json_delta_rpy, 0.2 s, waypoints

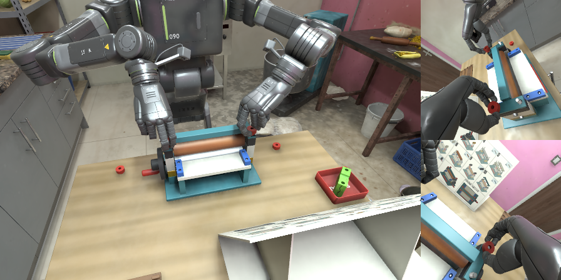R 511 -123 1062, -1 1 -100, 99 13 0, 17, tips 16 34 123, 24 66 125, 6 66 125, -9 40 58, -21 40 53. L 518 100 1061, 0 1 -100, -23 97 0, 17, tips 16 -32 123, 24 -65 125, 5 -64 125, -10 -41 57, -22 -41 52. Base. Camera 966 -113 1429, -75 17 -64, 23 97 -1

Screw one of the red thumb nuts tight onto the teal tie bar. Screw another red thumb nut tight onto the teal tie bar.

{"right": {"position": {"x": 0.6, "y": 0.0, "z": -0.2}, "rotation": {"roll": -0.5, "pitch": -0.1, "yaw": -12.2}, "grip": 0.03, "thumb": {"thumb_x": -0.6, "thumb_y": 3.0, "thumb_z": -1.0}, "index": {"index_x": 0.0, "index_y": -1.5, "index_z": -0.5}, "middle": {"middle_x": 0.0, "middle_y": -1.4, "middle_z": -0.5}, "ring": {"ring_x": -0.1, "ring_y": 0.1, "ring_z": 0.1}, "little": {"little_x": 0.4, "little_y": -0.1, "little_z": 0.0}}, "left": {"position": {"x": 0.4, "y": 0.3, "z": -0.4}, "rotation": {"roll": -0.6, "pitch": 0.2, "yaw": -12.3}, "grip": 0.03, "thumb": {"thumb_x": 0.0, "thumb_y": -2.9, "thumb_z": -1.0}, "index": {"index_x": -0.5, "index_y": 2.1, "index_z": -1.0}, "middle": {"middle_x": 0.0, "middle_y": 1.6, "middle_z": -0.5}, "ring": {"ring_x": -0.1, "ring_y": -0.1, "ring_z": -0.3}, "little": {"little_x": 0.4, "little_y": 0.0, "little_z": 0.1}}}
